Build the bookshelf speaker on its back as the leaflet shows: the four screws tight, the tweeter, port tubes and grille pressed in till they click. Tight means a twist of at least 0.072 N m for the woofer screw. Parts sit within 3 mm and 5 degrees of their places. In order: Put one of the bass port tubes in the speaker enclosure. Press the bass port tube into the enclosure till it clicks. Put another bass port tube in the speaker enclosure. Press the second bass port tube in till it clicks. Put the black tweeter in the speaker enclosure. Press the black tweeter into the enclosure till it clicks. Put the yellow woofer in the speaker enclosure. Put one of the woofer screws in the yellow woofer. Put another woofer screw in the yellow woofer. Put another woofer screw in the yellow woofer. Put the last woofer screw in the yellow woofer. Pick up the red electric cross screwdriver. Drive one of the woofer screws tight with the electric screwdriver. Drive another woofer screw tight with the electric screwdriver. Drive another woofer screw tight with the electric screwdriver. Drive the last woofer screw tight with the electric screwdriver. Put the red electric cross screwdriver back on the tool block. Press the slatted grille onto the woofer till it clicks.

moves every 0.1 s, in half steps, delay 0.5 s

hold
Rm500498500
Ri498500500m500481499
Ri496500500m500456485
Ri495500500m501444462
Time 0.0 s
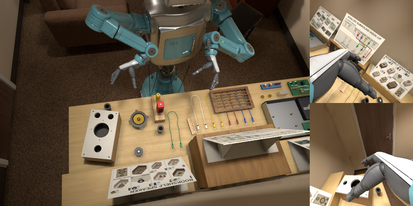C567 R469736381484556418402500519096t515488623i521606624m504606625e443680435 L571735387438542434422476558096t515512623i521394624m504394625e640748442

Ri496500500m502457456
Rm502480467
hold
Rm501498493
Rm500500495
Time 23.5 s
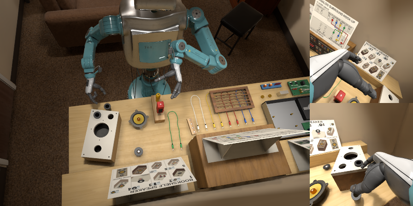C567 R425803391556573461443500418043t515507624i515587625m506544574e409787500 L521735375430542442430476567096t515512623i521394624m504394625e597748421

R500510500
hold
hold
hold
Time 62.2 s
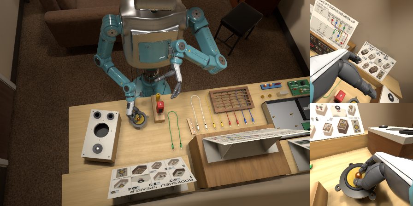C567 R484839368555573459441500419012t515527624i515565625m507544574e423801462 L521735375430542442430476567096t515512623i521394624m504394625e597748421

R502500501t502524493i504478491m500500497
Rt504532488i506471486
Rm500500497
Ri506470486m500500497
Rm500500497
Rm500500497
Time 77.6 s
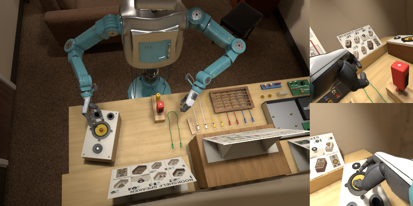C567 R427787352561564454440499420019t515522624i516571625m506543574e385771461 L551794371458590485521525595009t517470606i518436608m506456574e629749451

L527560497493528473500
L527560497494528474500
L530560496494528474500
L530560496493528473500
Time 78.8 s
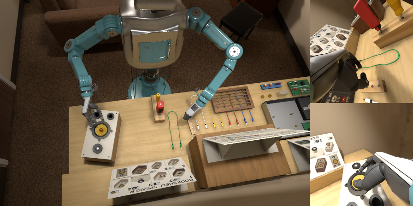C567 R427787352561564454440499420019t515522624i516571625m506543574e385771461 L570831369502598483578509562009t517470607i518436608m506457574e623744439

hold
hold
hold
hold
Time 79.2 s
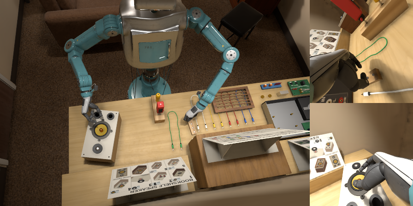C567 R427787352561564454440499420019t515522624i516571625m506543574e385771461 L575840368512597478587500550009t517470607i518436608m506457574e620751438

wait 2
L502512501
L503524502
L503538502
L503544502
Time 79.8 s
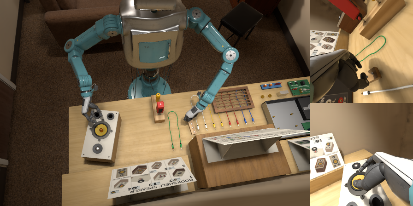C567 R427787352561564454440499420019t515522624i516571625m506543574e385771461 L575840368513597477587500549009t517470607i518436608m506457574e620751438

L503540502
L502528501
L500514500
L500506500
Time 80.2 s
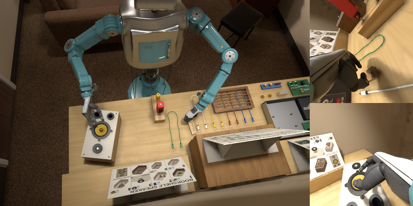C567 R427787352561564454440499420019t515522624i516571625m506543574e385771461 L575845368513597478587500549009t517470607i518436608m506457574e619754439

hold
hold
Lt500497500i500502501
Lt500495500i500504501
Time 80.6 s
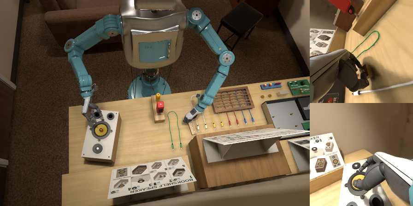C567 R427787352561564454440499420019t515522624i516571625m506543574e385771461 L575851369512597478587500549009t517470607i518436607m506457574e616760440

hold
Li500505500
Lt500498500i500505500
hold
Lt500501500i500504501
Lt500503500i500504501
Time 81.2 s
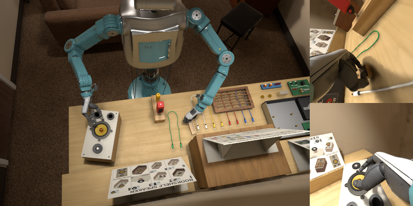C567 R427787352561564454440499420019t515522624i516571625m506543574e385771461 L575851369512597477587500549006t517468607i518437608m506457574e616760440

Li500505500
Lt500501500i500503500
Lt501497499i501501499m500500499
Lt501495498i501502498m500500497
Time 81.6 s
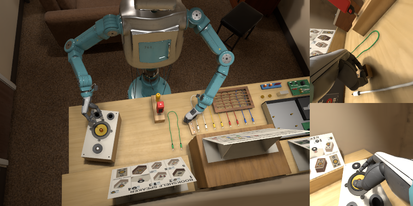C567 R427787352561564454440499420019t515522624i516571625m506543574e385771461 L575851369512597477587500549000t517465607i518443607m506457574e616760440

hold
Lm500500497
Lt500497499i500503499m500500497
Lm500500497
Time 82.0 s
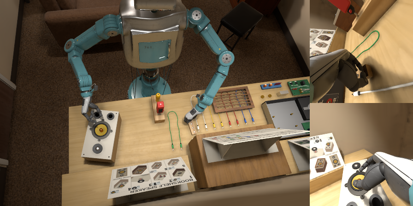C567 R427787352561564454440499420019t515522624i516571625m506543574e385771461 L575851368512597477587500549000t517467607i519447608m506457574e616760440

Lm500500497
hold
L502498501m500500497
L502490501
L500482500m500499498
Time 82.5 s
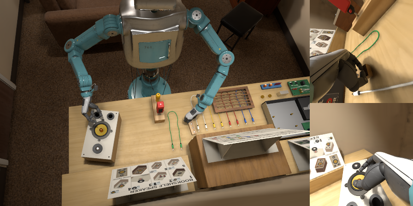C567 R427787352561564454440499420019t515522624i516571625m506543574e385771461 L575851369512597477587500549000t517465606i519446607m506456569e616760440

L498478499t500499500i500502499m500499500e507476493
L493470493m500500501e503468485
L480458483500496500500m500500502e496456475
L464444472500492500500t500497499
L448432463500490500500
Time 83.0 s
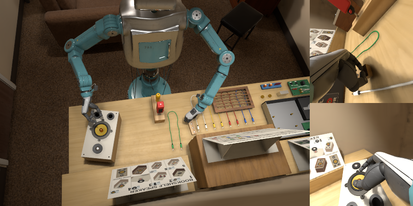C567 R427787352561564454440499420019t515522624i516571625m506543574e385771461 L576850369513597478587500549000t517465606i519446608m506456566e617759440

L438424456501488498500
L436420455503486500500
L438420453502486501500
L438420453499486502500
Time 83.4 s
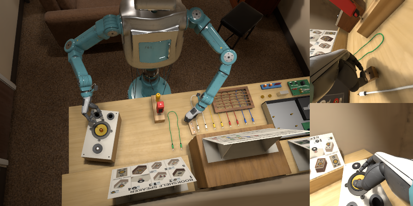C567 R427787352561564454440499420019t515522624i516571625m506543574e385771461 L574844367513597477587500550000t517466607i519447608m506456566e618753437

L438422453500486500500
L438422453500486500500
L438422453500486500500e446462466
L436420452500486500500e440462467
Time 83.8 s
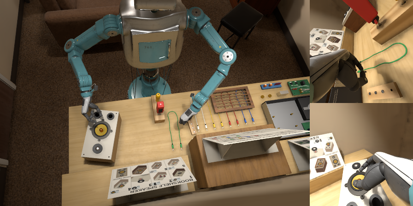C567 R427787352561564454440499420019t515522624i516571625m506543574e385771461 L562829359515597479582499557000t517465607i519446608m506456567e612742429

L439422454498486499500e439464471
L443428457498488499500e439472476
L452438464499490502500e445476481
L464456474499492502500
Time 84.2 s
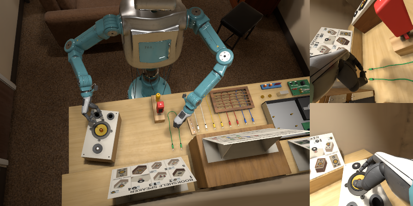C567 R427787352561564454440499420019t515522624i516571625m506543574e385771461 L548810348517597481575500566000t517465607i519446608m506456567e601734421

L479474485
L490488493
hold
hold
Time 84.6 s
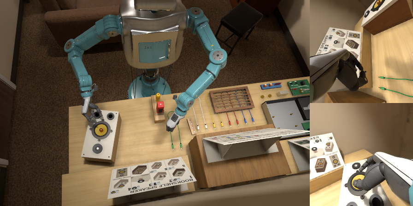C567 R427787352561564454440499420019t515522624i516571625m506543574e385771461 L536795338519597482569500573000t517465607i519446608m506456567e589728415

hold
B501498496
B504491485
B508482470
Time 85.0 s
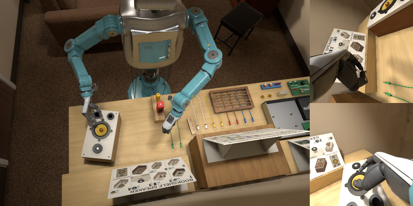C567 R427787352561564454440499420019t515522624i516571625m506543574e385771461 L532790336519597483567500575000t517465607i519446608m506456567e585727415

L494502498501500498500 B512472455
B515465442
B516460434
B517458431
B517457431
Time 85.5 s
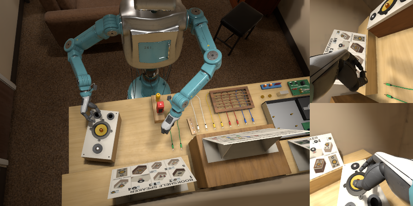C567 R422787353560564452438499422019t515522624i516571625m506543574e380771464 L526789334518597482569501572000t517465607i519446608m506456567e579727409

B516460435
B514465443
B511473454
B507482469
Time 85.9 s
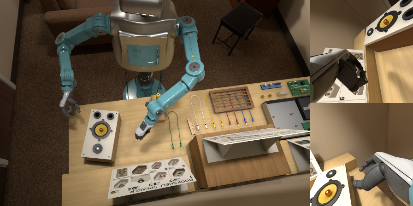C567 R383787362550564442425499434019t515522624i516571625m506543574e361771480 L482790324515597479581500559000t517465607i519446608m506456567e546727388

B503492485
hold
hold
hold
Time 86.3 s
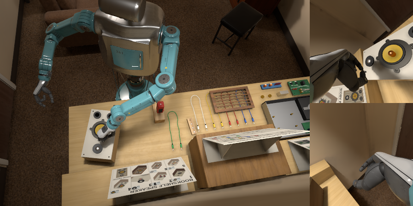C567 R348788377540564435415500448019t515522624i516571625m506543574e350771493 L439790323512597477590499544000t517465607i519446608m506456567e519727376

hold
hold
hold
hold
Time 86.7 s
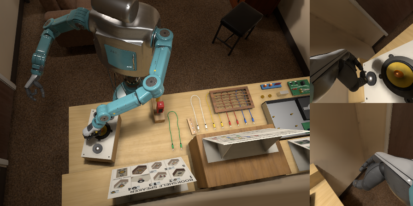C567 R338787384536564432412500453019t515522624i516571625m506543574e346771500 L425790324511597476592500539000t517465607i519446608m506456567e507727373

hold
hold
R500508500e513528495 L499508502e507538497
R500522500e532570486 L499524502e513594495
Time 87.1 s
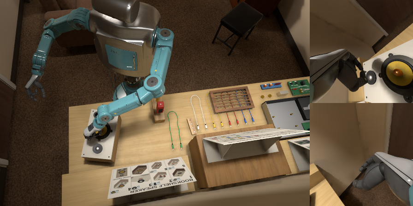C567 R338787384536564432412499453019t515522624i516571625m506543574e346771500 L426790324510597476592500539000t517465607i519446608m506456567e508727373

R501538498e542596479 L501540498e512630496
R501540498e541596477 L502540494e503628502
R500528500e539578476 L501528498e495606507
Re532552479 L502510501i501503498e491574513
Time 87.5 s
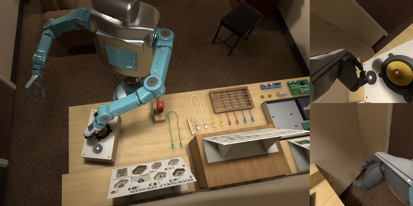C567 R338787384536564432412499453019t515522624i516571625m506543574e346771500 L426790324510597476592500539000t517465607i519446608m506456567e508727373

Lt501498499e493536510
hold
Li500503499
Lm500500501
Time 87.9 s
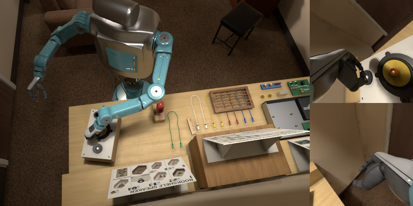C567 R338794383536564432412500453019t515522624i516571625m506543574e353787497 L426796324510597477592500539000t517465607i519446608m506456567e510749373

hold
L500506500501500498500
L500514500502500497500
L500522500503500495500
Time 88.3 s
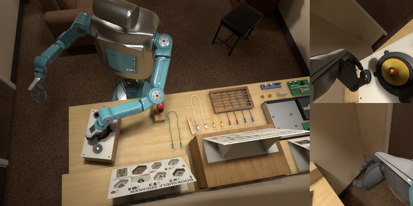C567 R338795384536564432412499453019t515522624i516571625m506543574e357794494 L426798324510597476592500539000t518465607i519446607m506456567e509759374

L500526500505500493500
L501528498503500492500
L501526498502500494500
L501526498503500495500
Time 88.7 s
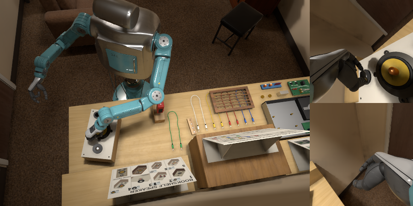C567 R338795384536564432412499453019t515522624i516571625m506543574e357794494 L426798324511597476592499539000t518465607i519447608m506456568e508759374

L503526500505500493500
L502522501
L500516500
L500510500
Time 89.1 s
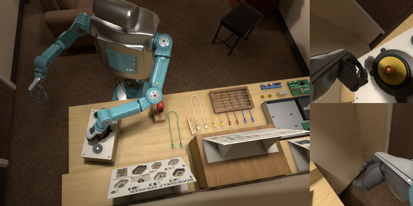C567 R338795384536564432412499453019t515522624i516571625m506543574e357794494 L426803324515597479592494539000t518465607i519447608m506456568e506759375

hold
L500502500
hold
hold
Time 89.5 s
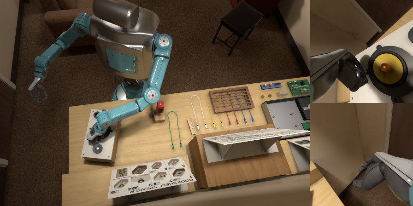C567 R338795384536564432412499453019t515522624i516571625m506543574e357794494 L427808324519596481592490539000t518465607i519447608m506456568e503760376

hold
L500504500
L500508500
L500508500
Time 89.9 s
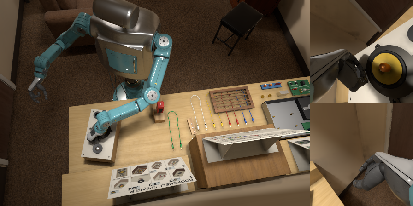C567 R338795384536564432412499453019t515522624i516571625m506543574e357794494 L427810324519596481592490539000t518465607i519447608m506456568e503761376

Lt500497499i500502499
hold
L500502500
hold
hold
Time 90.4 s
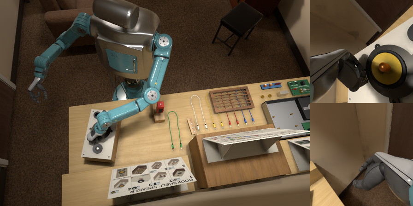C567 R338795384536564432412499453019t515522624i516571625m506543574e357794494 L427811324519596481592490539000t518466607i519447608m506456568e503762376

Lt500498499i500501499
Lt501500500i500501500
Lt500501500i500499500
Lt500502500i500498500
Lt500503500i500497500
Lt500504501i499496500
Lt500504500i499492500m500500502
Lt500502500
Lt500500499m500500502
Lm500500502
L500490500t500499500m500500502
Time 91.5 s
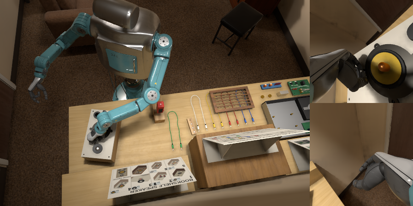C567 R338795384536564432412499453019t515522624i516571625m506543574e357794494 L427811324519596481592490539002t518467607i519445608m506456568e503762376

L502472501t500499500m500501504
L521466505t500501500i500499500
L555476512500498500500m500500502
L587488520t500501500
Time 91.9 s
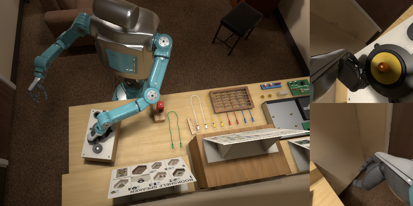C567 R338795384536564432412499453019t515522624i516571625m506543574e357794494 L427811324519596481592490539009t518471607i518438608m506456570e503762376

L603496524499498502500
L607500525
L609502526502498501500e618504513
L609502526502498501500
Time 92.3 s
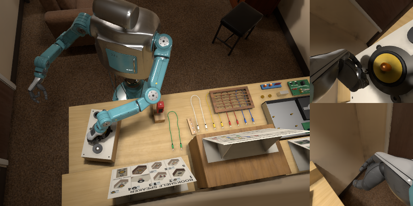C567 R338795384536564432412499453019t515522624i516571625m506543574e357794494 L428807325518596481592490539008t518470606i518437608m506457574e505760375

L611502527502498501500
L611502527499498502500
L609500526
L609500526500498500500
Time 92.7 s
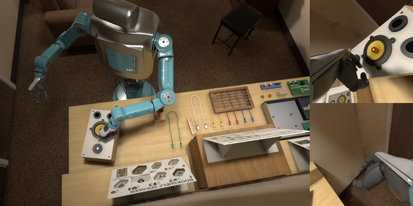C567 R338795384536564432412499453019t515522624i516571625m506543574e357794494 L448805329518596480591492540009t518471606i518436608m506456574e527764375

L609502526502496501500
L609502526
L609502526499498502500
L609504526499498502500
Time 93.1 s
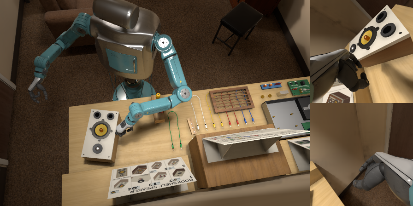C567 R338795384536564432412499453019t515522624i516571625m506543574e357794494 L473805336516596479591493542009t518471606i518436608m506456574e556763383

L607510525
L606520524499498502500
L605530525
L602538526502498501500
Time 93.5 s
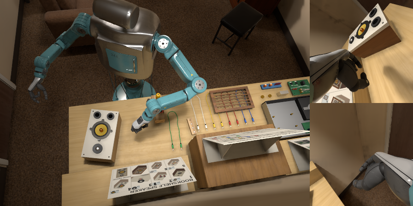C567 R338795384536564432412499453019t515522624i516571625m506543574e357794494 L496805341516597479590495543009t518471606i518436608m506456574e576757396

L599546524502498501500
L595554521499498502500
L594556523499498502500
L593556525499498502500
